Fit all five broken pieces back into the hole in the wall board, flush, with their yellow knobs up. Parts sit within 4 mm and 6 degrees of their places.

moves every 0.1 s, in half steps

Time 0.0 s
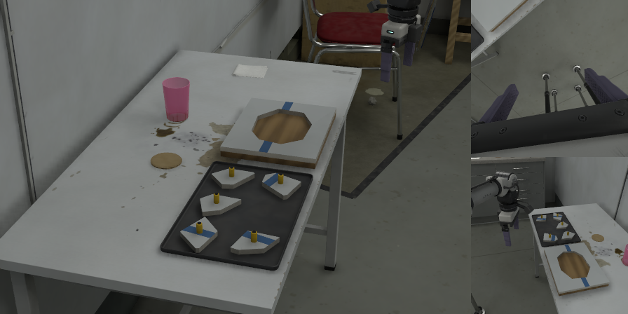C529 R592681682501600500560500580110e666621734

hold
B500502500
B501508500
B501517500
B502526500
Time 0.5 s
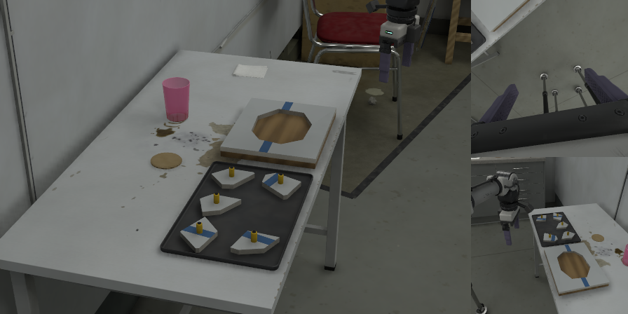C529 R591681680501600500560500580110e664621732

B502533500
B503538500
B503541500
B503541500
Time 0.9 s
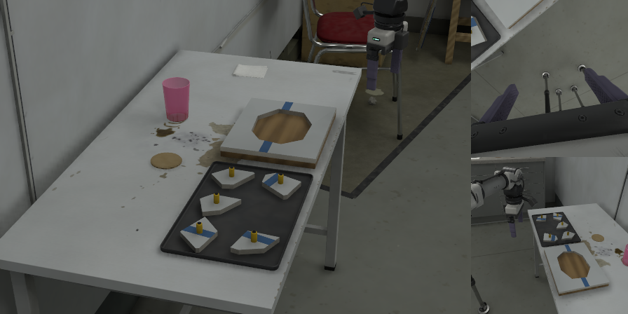C529 R581681669501600500560500580110e654621721

B503540500
B502536500
B502530500
B501522500
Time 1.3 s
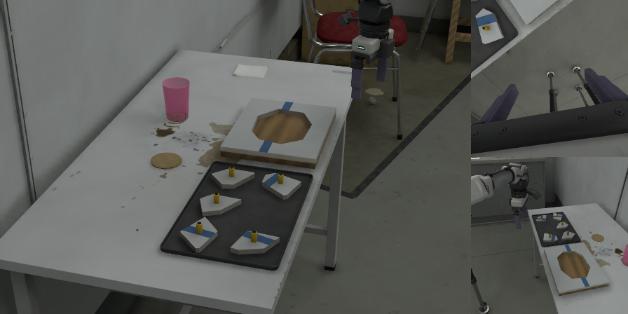C529 R571681658501600500560499580110e645621710

B501513500
hold
hold
hold
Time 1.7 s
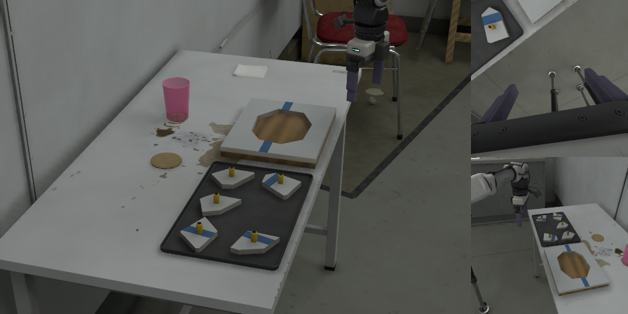C529 R569681655501600500560500580110e643621707

hold
hold
hold
hold
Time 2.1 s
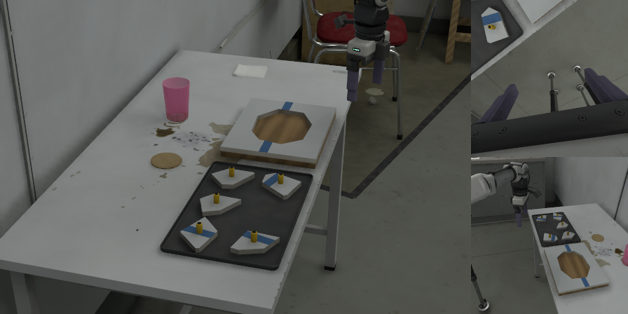C529 R569681655501600500560500580110e643621707

R490506490500498500460e478518508
R480512476500494500460e452534512
R462524456500482500460e420534508
R446532442500468500500e400522495
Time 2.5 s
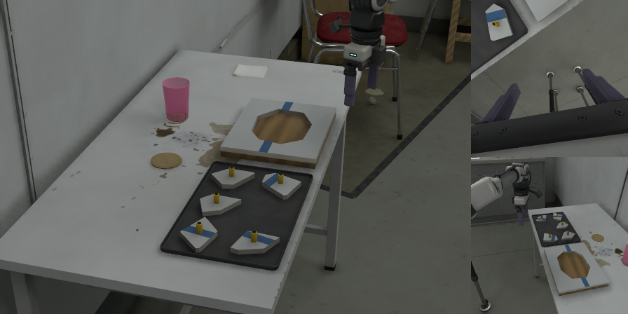C529 R567683653501600500557500582103e634626709

R436538428500456500460e384518485
R430540424500450500460e378520477
R428540420500448502465e380524469
R428540420498448502500e384526459
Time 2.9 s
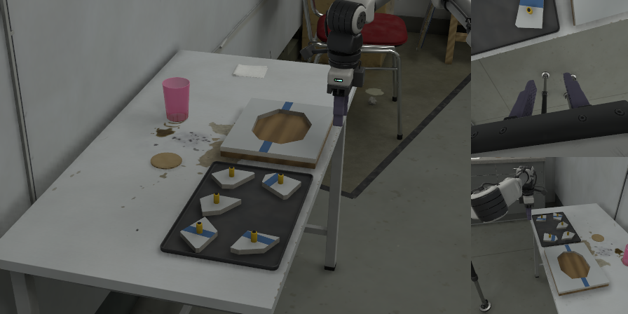C529 R552692636501600500526499597039e610630704

R428538420498448502500e390530453
R428534420500448500500e394528447
R428536420500448502500e400532442
R428536420500448502500e406528434
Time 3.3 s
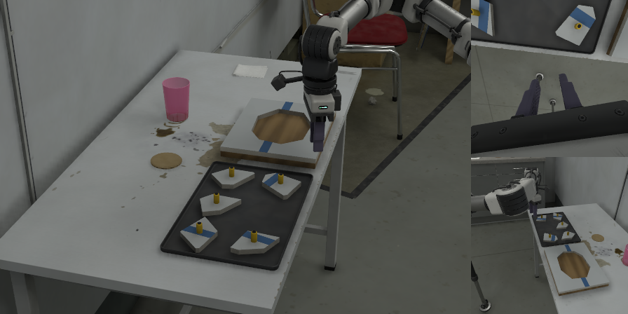C529 R540698622501600500495500600032e589636694

R428536420500448502500
R426534420500448502500
R426534420498448502500
R426536420498448502500e432530420
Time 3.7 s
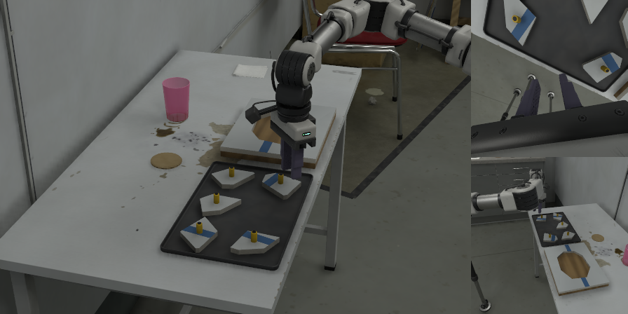C529 R523706604501600500455500590032e572643679

R428536420500448502500e438528416
R430538424500448502500e444530414
R438542434500456502500e456532424
R450546448500466502500
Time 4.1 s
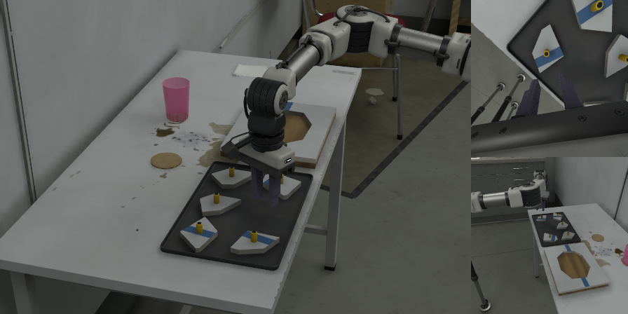C529 R510714589501600500428501569032e561649662

R468540468500480502500
R484532484
R494518496498498502500
hold
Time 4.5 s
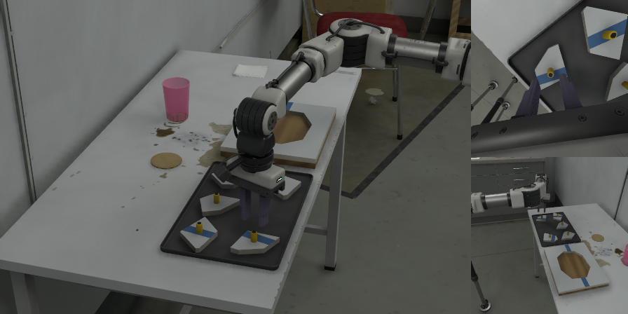C529 R505721584500600500421500562032e558653657

R500500502
hold
hold
R500514500
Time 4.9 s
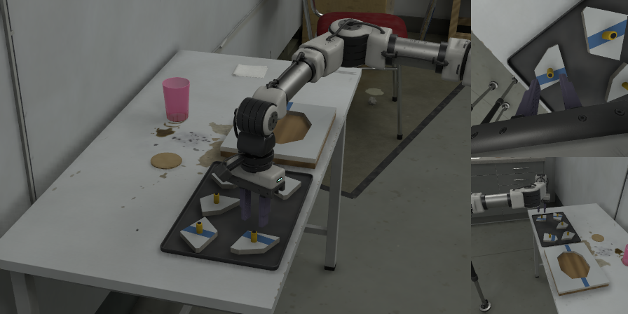C529 R505721585500600500421500562032e558653657

R500528500500500498500
R500542500
R500544502e498514496
R502538502e498512498
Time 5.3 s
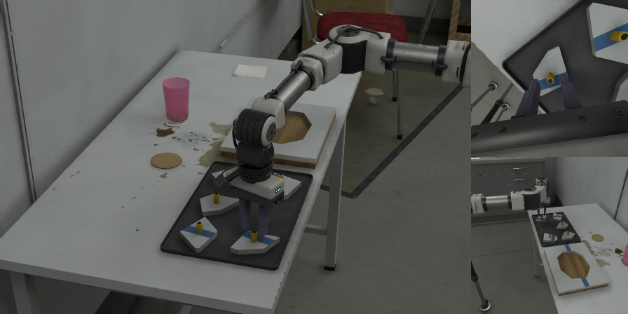C529 R505728585501600500421501562032e558657657

R502524500
R500512500500502500500
hold
hold
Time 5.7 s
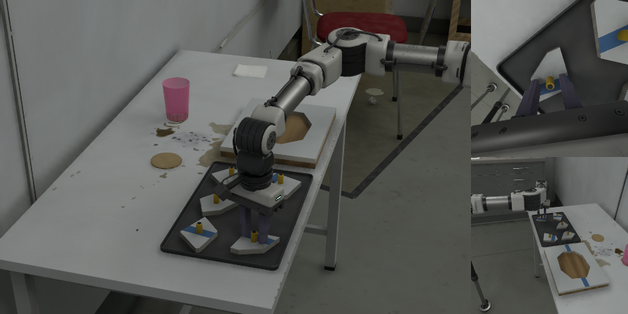C529 R506732585501600500422501562032e558658656

R500498500500500500468
hold
hold
hold
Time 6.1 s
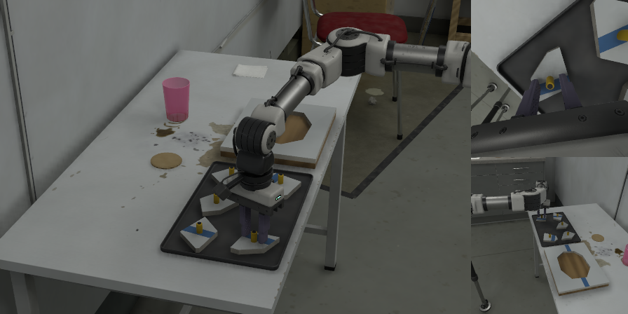C529 R506731585501600500422501562030e558658656

hold
hold
hold
hold
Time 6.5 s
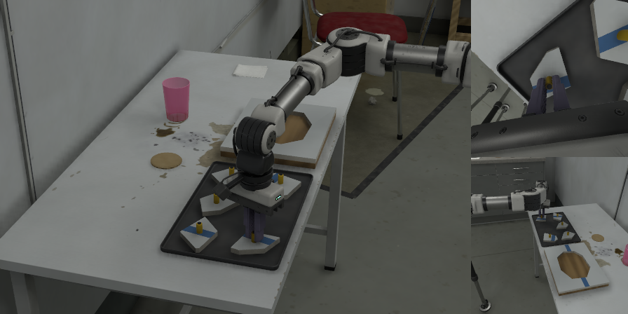C529 R506731585501600500422501562012e558658656

hold
hold
R500484500
R500466502
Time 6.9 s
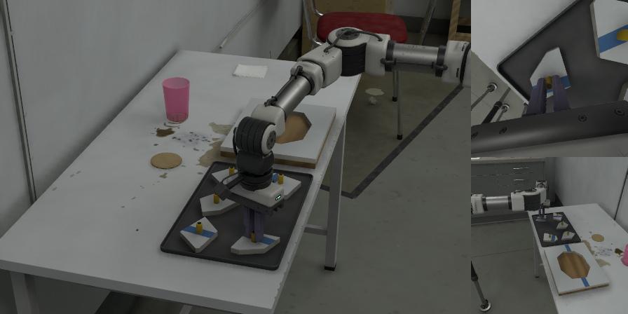C529 R506731585501600500422501562012e558658657

R502444520500506500500
R506438542500516500500
R508450576500528500500e528466558
R509472600500536500500e542474578
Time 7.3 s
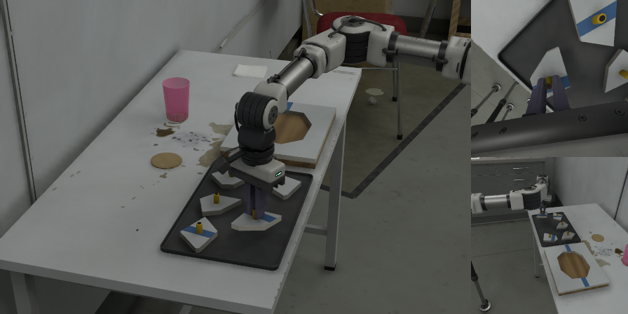C529 R506720592500600500428500570012e561652663

R511490618500540498500e548484582
R511496622500542498500e554492582
R513502622500542500500e556494576
R513500620500542500500e558496572
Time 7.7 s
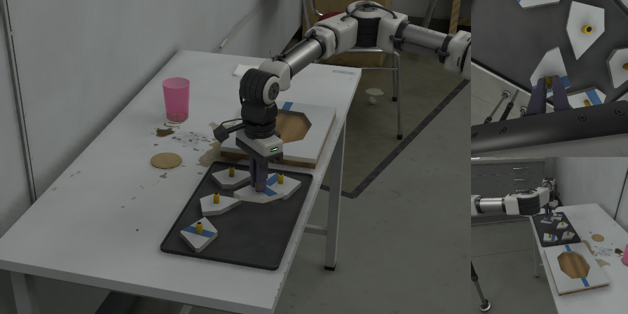C529 R509719616501600500451501587012e572650680

R511500620502540500500e560494566
R511500620502540500500e558496558
R511502620500542500500e560496554
R511498620500542500500e560498550
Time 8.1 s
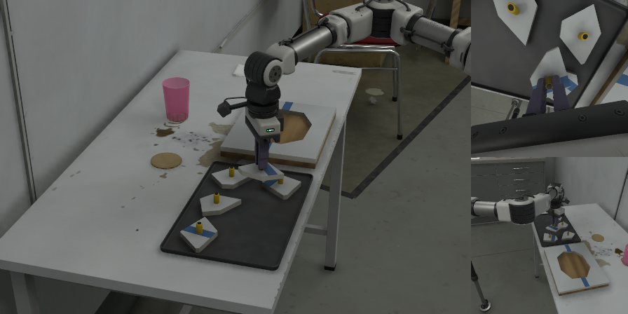C529 R511719640500600500478500597012e584649693

R511498620500542500500e558496544
R511500620500540500500e554496538
R511500622500542500500e552498534
R511498622502542500500e550498530
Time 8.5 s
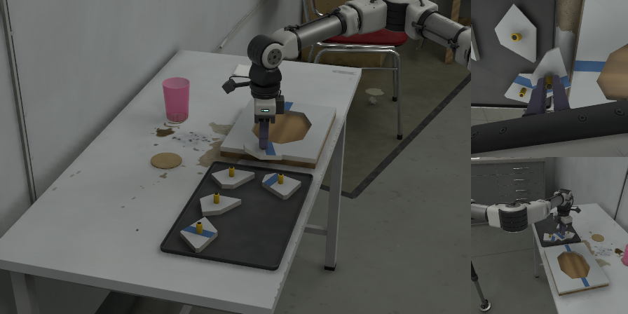C529 R513719661500600500503500600012e595649701

R513500620502542500500e546500526
R513500618500540500500e542500522
R511504610500534500500e536504518
R510508596500526500500e524504512
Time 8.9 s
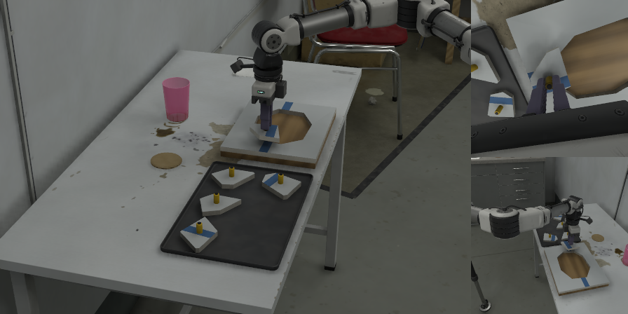C529 R516719688500600499533500594012e604649706

R506514566502516500500e516510508
R504516538e506508504
R500514514
R500510506
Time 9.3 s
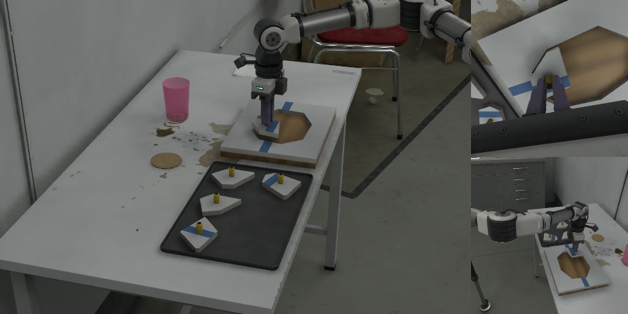C529 R517721697500600500540500592012e606650707

hold
hold
R500500498
hold
